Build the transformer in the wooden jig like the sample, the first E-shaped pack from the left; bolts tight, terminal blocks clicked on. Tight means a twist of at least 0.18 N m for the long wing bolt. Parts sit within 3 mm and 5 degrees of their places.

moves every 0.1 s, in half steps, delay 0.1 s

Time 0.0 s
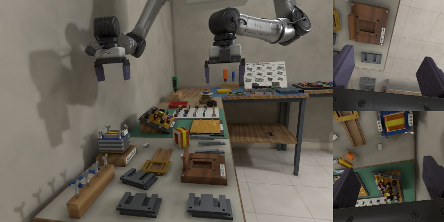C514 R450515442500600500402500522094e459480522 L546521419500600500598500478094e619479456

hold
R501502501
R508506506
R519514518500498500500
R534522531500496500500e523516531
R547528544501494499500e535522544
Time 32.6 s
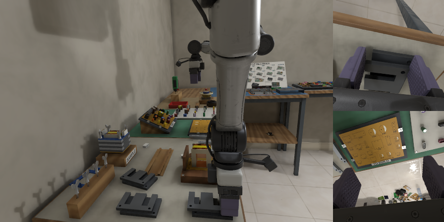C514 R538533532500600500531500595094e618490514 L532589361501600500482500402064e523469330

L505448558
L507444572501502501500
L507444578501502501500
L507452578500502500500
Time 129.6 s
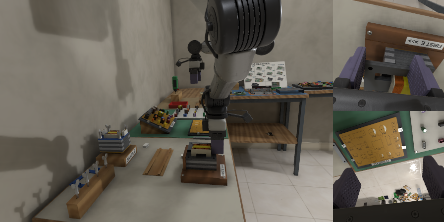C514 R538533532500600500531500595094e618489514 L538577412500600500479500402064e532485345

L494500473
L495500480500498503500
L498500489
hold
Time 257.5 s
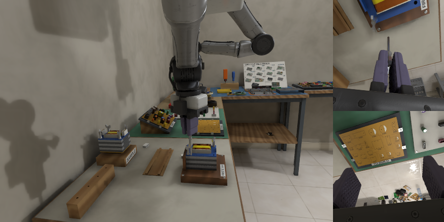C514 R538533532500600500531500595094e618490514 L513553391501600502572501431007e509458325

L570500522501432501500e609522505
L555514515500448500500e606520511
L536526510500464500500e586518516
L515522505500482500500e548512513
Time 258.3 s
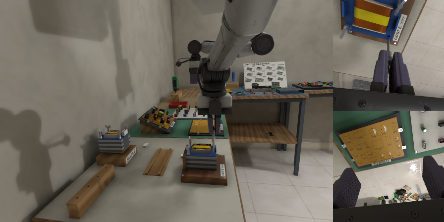C514 R538533532500600500531500595094e618489514 L532555397499600502599501487007e535464328

L499510501493500498500e515514510
L499512501e522512512
L500512500e521506508
Le513502505
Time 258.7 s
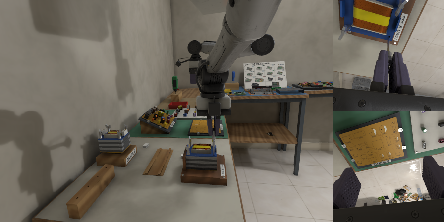C514 R538533532500600500531500595094e618489514 L532557397500600499599500487007e537466329

hold
hold
L500514500e515508508
L500530500e532516517
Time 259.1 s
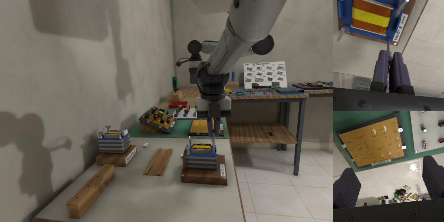C514 R538533532500600500531500595094e618489514 L532558397500600499599500487007e539466330

L501538501e540518523
L500538500e540516523
L500534500e533516521
L500530500e525516518
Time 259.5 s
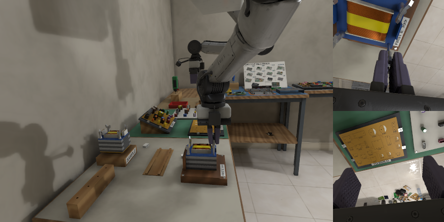C514 R538533532500600500531500595094e618489514 L532564397500600499599500487007e546469333

L500522500e521510516
L500514500e518506513
L500508500e511502506
hold
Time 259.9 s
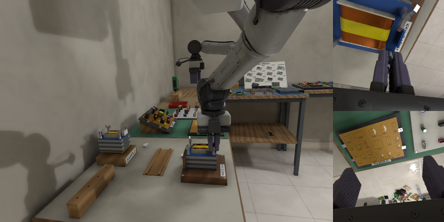C514 R538533532500600500531500595094e618489514 L532569397500600499599500487007e551472337

hold
hold
L500504500500548500500
L500504500500596500500
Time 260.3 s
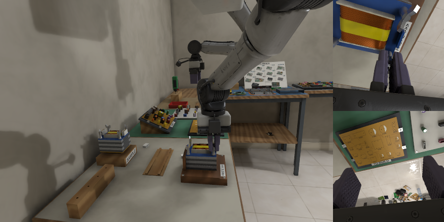C514 R538533532500600500531500595094e618489514 L532569397500600499599500487007e551472337

L500504500500620500500e412506481
L500504500500622500500
L499504501500624500500
L499504501500624500500
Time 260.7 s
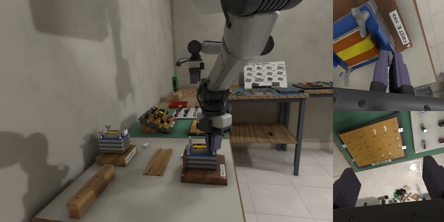C514 R538533532500600500531500595094e618490514 L532569397499600499556500417007e536472333

L499504501500624500500e429504500
L499504501500622500500
L499504501500624500500
L499504501500624500500
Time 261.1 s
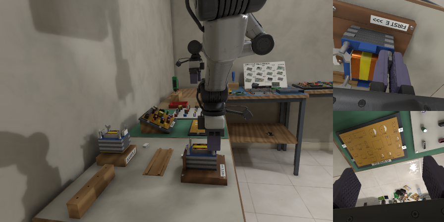C514 R538533532500600500531500595094e618489514 L532569397499600500473500404007e523473333

L499504501500624500500e442506511
L499504501500622500500
L499504501500622500500
L500504503500622500500
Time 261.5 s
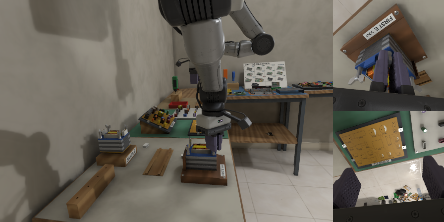C514 R538533532500600500531500595094e618489514 L532570397499600501414500449007e512474335

L500504503500624500500e448506518
L501504501500624500500
L501504501500624500500
L501502501501624499500
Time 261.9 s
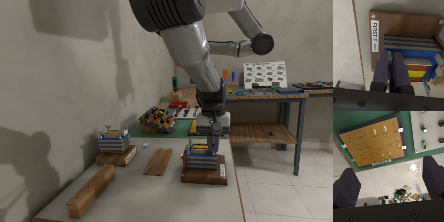C514 R538533532500600500531500595094e618489514 L532570397500600501409500542007e502475338

L501502501501624499500e447506528
L501504501500622500500
L501502501500622500500
L501502501500622500500e446508539
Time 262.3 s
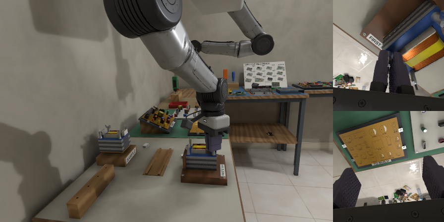C514 R538533532500600500531500595094e618490514 L532570397501600500473500596007e492476343

L501502501501622499500
L501502499501620499500e459506535
L501502499500620500500e481504518
L501502499500622500500e498504504
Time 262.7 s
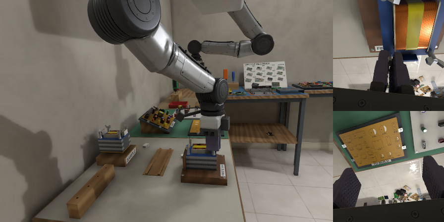C514 R538533532500600500531500595094e618489514 L532570397501600499554500584007e482477350

L500502500500622500500e506502497
L500502500500618500500e500502503
L500502500500580500500
L500502500500536500500
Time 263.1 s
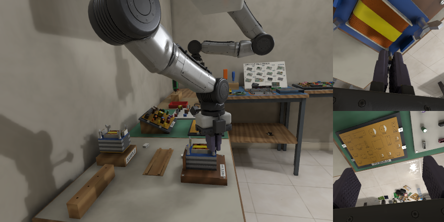C514 R538533532500600500531500595094e618490514 L532570397500600499598500518007e482478351

hold
hold
L500502500501450501529
L500502500503400500500
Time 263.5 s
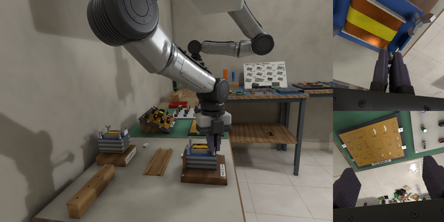C514 R538533532500600500531500595094e618489514 L532570397500600499599500512007e481478352

L500502500503374500500
L500502500501372501500
L501500499499370501500
L501500499500372500500
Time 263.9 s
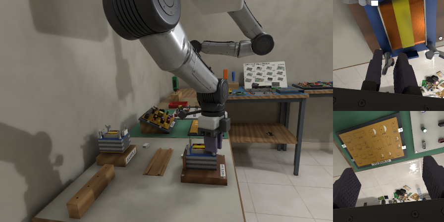C514 R538533532500600500531500595094e618490514 L532570397500600500554500584025e491476344

L499500499500374500500
L500500500500374500500
L500498500500374500500
L500500500500374500500
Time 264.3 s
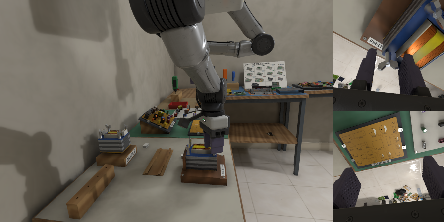C514 R538533532500600500531500595094e618490514 L532570397500600500468500595036e502475338

L499500499500374500500e543494485
L500500500500374500500
L500500500499374501500
L501500501499374501500
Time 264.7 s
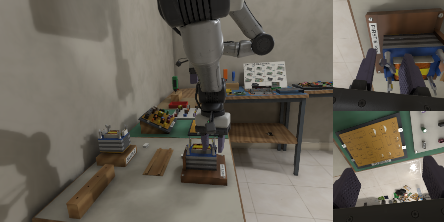C514 R538533532500600500531500595094e618489514 L531570397501600500406500534036e511474335

L501500501500374500500
L500500500501374501500e553494492
L500500500500374500500
L500500500500374500500
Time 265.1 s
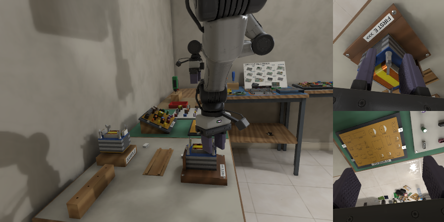C514 R538533532500600500531500595094e618489514 L532570397500600500410500457036e523473333

L501500501500374500500
L501500499499374501500
L500500500500374500500e579496511
L500500500500374500500
